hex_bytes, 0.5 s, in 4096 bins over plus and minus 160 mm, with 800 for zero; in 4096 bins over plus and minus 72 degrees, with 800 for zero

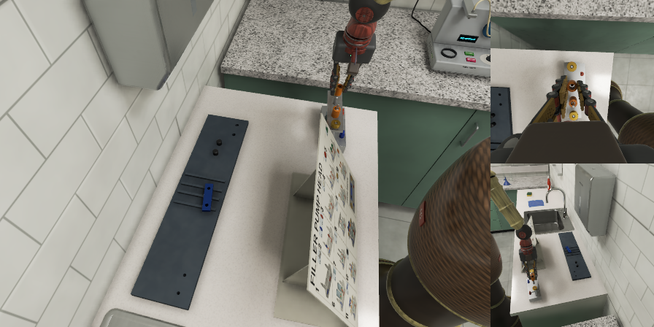R 264 606 720, 4 97 22, 99 -1 -16, 20. Base. Camera 779, -1 81 59, 100 1 0

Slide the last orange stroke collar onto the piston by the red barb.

7E080587E800800800E24800800800
